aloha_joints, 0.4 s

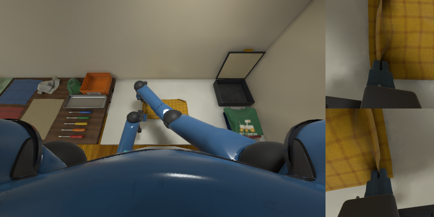R joints -39 41 46 -4 -81 -141, 559 147 23, 12 0 -99, -1 100 0, 2. L joints -12 -17 119 -1 -76 4, 420 148 24, 43 -7 -90, -15 -99 1, 2. Torso joints 670. Base. Head 0 63. Camera 94 0 796, 45 0 -89, 0 -100 0
[-0.210, -0.291, 2.069, -0.022, -1.329, 0.066, 0.02, -0.675, 0.708, 0.797, -0.075, -1.406, -2.463, 0.02, 0.670, 0.000, 0.000, 0.000, 0.003, 1.098]

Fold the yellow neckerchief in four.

[-0.210, -0.290, 2.066, -0.022, -1.326, 0.066, 0.00, -0.686, 0.730, 0.754, -0.076, -1.387, -2.451, 0.28, 0.670, 0.000, 0.000, 0.000, 0.003, 1.098]
